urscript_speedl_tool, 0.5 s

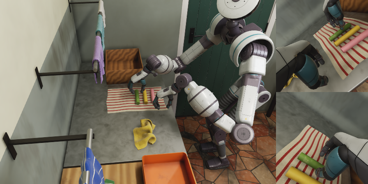R -12 1045 1395, 0 100 0, -100 0 -9, 42, tips 21 27 154, 30 89 155, 5 89 155. L 161 1040 1222, 2 100 0, 100 -2 -5, 41, tips 21 -27 153, 30 -89 155, 6 -89 154. Base. Camera 1913, 0 60 80, 100 1 0

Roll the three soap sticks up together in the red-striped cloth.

speedl(in_tool([-0.126, -0.143, -0.013, 0.00, 0.00, 0.00]), a=5) # right
rq_move(166) # right
set_thumb([0.000, 0.000, 0.000]) # right
set_index([0.000, 0.000, 0.000]) # right
set_middle([0.000, 0.000, 0.000]) # right
speedl(in_tool([0.067, -0.011, 0.011, 0.00, -0.01, -0.16]), a=5) # left
rq_move(167) # left
set_thumb([0.000, 0.000, 0.000]) # left
set_index([0.000, 0.000, 0.000]) # left
set_middle([0.000, 0.000, 0.000]) # left
set_base([0.000, 0.000, 0.000])
